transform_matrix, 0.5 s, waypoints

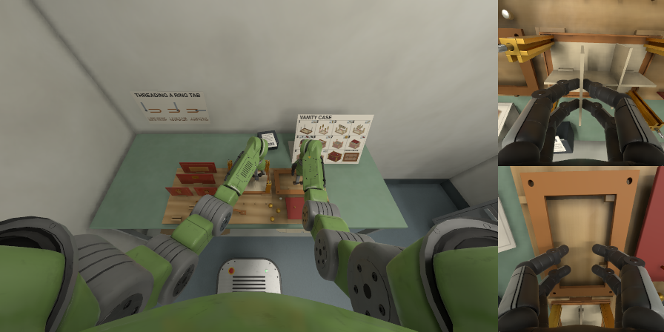R 566 -268 65, -1 0 -100, -100 0 1, 34, tips 19 -25 146, 18 25 147, -18 25 146, -18 -25 146. L 570 -33 115, 14 -1 -99, 0 100 -1, 0, tips 18 7 145, 18 -7 145, -18 -7 146, -18 7 146. Base. Head 0 56. Camera 106 -1 871, 56 0 -83, 0 -100 0
right matrix: 0.003 -1.000 -0.007 0.566 -1.000 -0.003 0.005 -0.268 -0.005 0.007 -1.000 0.065; gripper: 0.034; thumb: 0.019 -0.025 0.146; index: 0.018 0.025 0.147; middle: -0.018 0.025 0.146; ring: -0.018 -0.025 0.146
left matrix: -0.989 -0.002 0.145 0.570 -0.003 1.000 -0.008 -0.033 -0.145 -0.008 -0.989 0.115; gripper: 0.000; thumb: 0.018 0.007 0.145; index: 0.018 -0.007 0.145; middle: -0.018 -0.007 0.146; ring: -0.018 0.007 0.146
base: 0.000 0.000 0.000
head: 0.001 0.978

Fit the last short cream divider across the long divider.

right index: 0.018 0.026 0.146
left matrix: -0.989 -0.002 0.146 0.570 -0.003 1.000 -0.009 -0.033 -0.146 -0.009 -0.989 0.103; thumb: 0.018 -0.017 0.130; index: 0.018 0.027 0.121; middle: -0.018 0.029 0.120; ring: -0.018 -0.028 0.122
head: 0.003 0.978
